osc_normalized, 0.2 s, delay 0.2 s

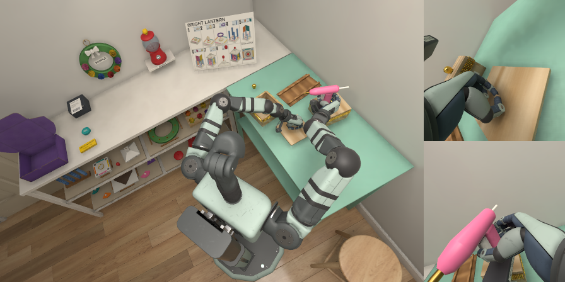R 671 -71 244, 74 60 -32, 63 -78 1, 45, tips 13 8 104, 17 66 106, 4 66 105, -11 66 102. L 584 9 15, 2 -2 -100, -59 81 -3, 0, tips 14 -28 90, 16 -44 92, 6 -36 54, -8 -32 49. Base. Camera -71 -214 1173, 27 42 -86, 59 -78 -20

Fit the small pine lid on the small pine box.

[0.001, -0.029, 0.015, 0.000, 0.000, 0.000, 0.25, 0.000, 0.000, 0.000, 0.000, 0.000, 0.000, 0.000, 0.000, 0.000, 0.000, 0.000, 0.000, 0.004, 0.003, 0.094, 0.000, 0.000, 0.000, 1.00, 0.000, 0.000, 0.000, 0.000, 0.000, 0.000, 0.000, 0.000, 0.000, 0.000, 0.000, 0.000, 0.000, 0.000, 0.000]
